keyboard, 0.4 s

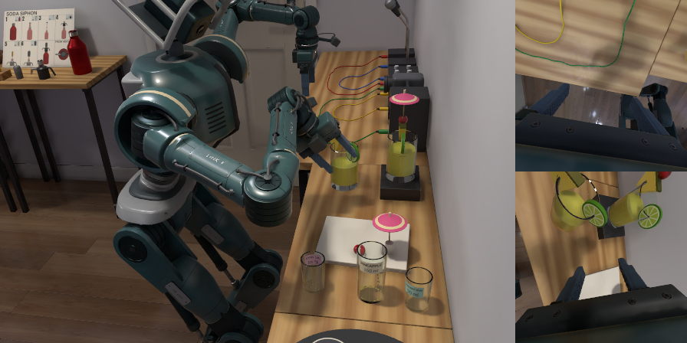R 151 597 1097, 61 79 9, 79 -60 -10, 61. L 114 560 1531, 0 100 0, -24 0 -97, 110. Base. Camera 742, -4 49 87, 100 8 0

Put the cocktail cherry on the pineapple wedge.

R> d6 f27 s62 k23 q20 j4
